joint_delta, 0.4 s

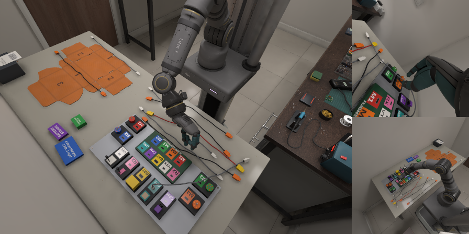R joints -9 30 2 105 -101 -48 43, 496 225 147, 24 27 -93, 6 95 29, 7, tips 13 26 105, 13 53 105, 6 37 63. Torso joints 577. Base. Camera 747 357 696, -45 -36 -82, -67 74 5

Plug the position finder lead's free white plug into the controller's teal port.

R436524520513491489804500t500499500i500500500m500500500
